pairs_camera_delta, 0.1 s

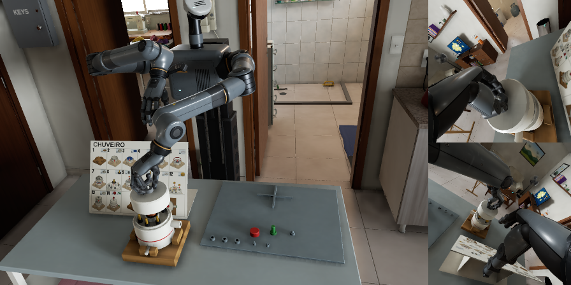R -198 -101 1231, 8 87 48, -34 48 -81, 96, tips 17 -13 122, 29 106 123, 6 107 125, -18 107 121. L -216 144 1078, 8 87 49, 91 -27 32, 21, tips 17 -27 123, 25 -64 125, 6 -65 124, -14 -42 57. Camera 1717, -8 -87 -48

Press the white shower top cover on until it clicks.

R: position x=+1 y=+0 z=+0 | L: position x=-7 y=+24 z=+12 rotation rx=-0.6 ry=+0.4 rz=+0.5 grip=-15 thumb thumb_x=+4 thumb_y=-31 thumb_z=-12 index index_x=-1 index_y=+17 index_z=-6 middle middle_x=+0 middle_y=+15 middle_z=-6 ring ring_x=+0 ring_y=+1 ring_z=+1
